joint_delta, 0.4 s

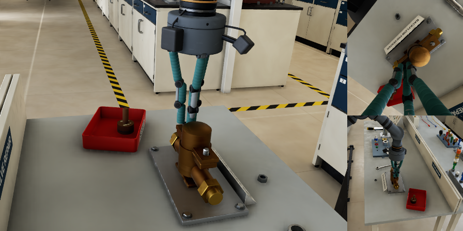R joints -29 29 46 89 -14 53 -15, 620 74 109, 0 0 -100, -2 100 0, 12. Torso joints 811. Camera 837 646 396, -28 -86 -42, -96 29 6

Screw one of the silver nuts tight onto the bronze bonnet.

R444574524463495521999501
